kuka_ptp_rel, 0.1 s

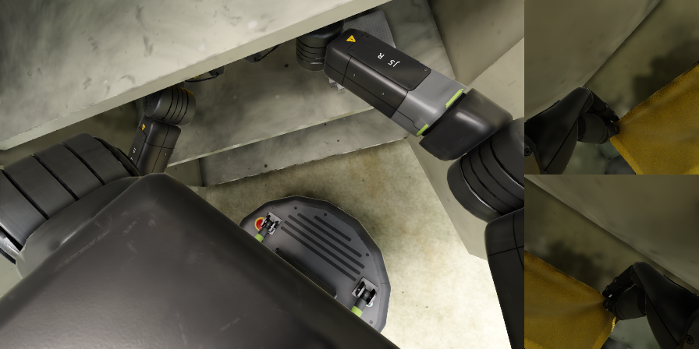R joints 84 -17 -85 64 -21 -27 83, 575 373 595, 37 61 -70, 47 53 71, 0, tips 15 38 125, 24 53 126, 4 53 126, -12 47 122, -28 49 109. L joints -13 23 27 138 -38 -58 65, 394 533 595, 37 61 -70, -47 -53 -71, 1, tips 14 -39 125, 20 -55 127, 2 -54 127, -12 -47 122, -28 -49 110. Torso joints 21. Camera 267 43 1002, -6 30 -95, 53 -80 -29

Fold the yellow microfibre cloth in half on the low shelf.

L: GRIP(0.0)
